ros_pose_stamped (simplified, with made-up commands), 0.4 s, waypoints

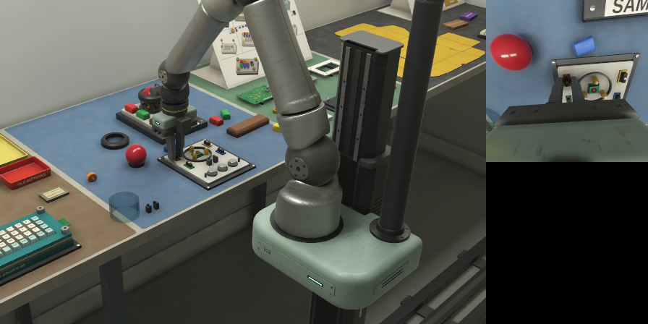R 75 -418 29, 0 0 -100, -100 -1 0, 16. Base. Camera 1028 763 883, -62 -61 -50, -71 70 3
pose: {position: {x: 0.0753, y: -0.4179, z: 0.0287}, orientation: {x: -0.710, y: 0.705, z: -0.002, w: 0.001}}
gripper: {position: 0.0158}
base: {forward: 0.0000, left: 0.0000, turn_left: 0.000}

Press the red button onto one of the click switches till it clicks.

pose: {position: {x: 0.0707, y: -0.4198, z: 0.0494}, orientation: {x: -0.696, y: 0.718, z: 0.002, w: 0.001}}
base: {forward: -0.0002, left: 0.0000, turn_left: 0.000}
